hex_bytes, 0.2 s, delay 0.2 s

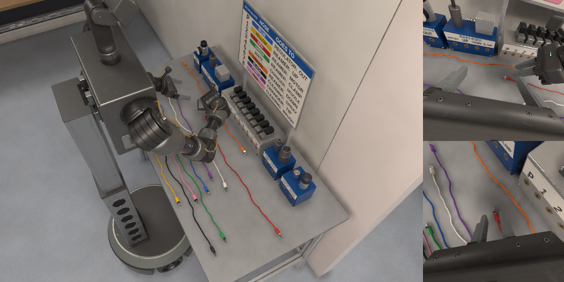R -21 1348 1159, -9 87 49, 99 5 9, 25. L -140 1269 1213, 75 58 32, 39 0 -92, 110. Base. Camera 1437, 0 82 58, 100 0 0

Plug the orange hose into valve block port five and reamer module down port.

7C18367DF79B80E8ADC4A80078783383C7D87C25D1800800800
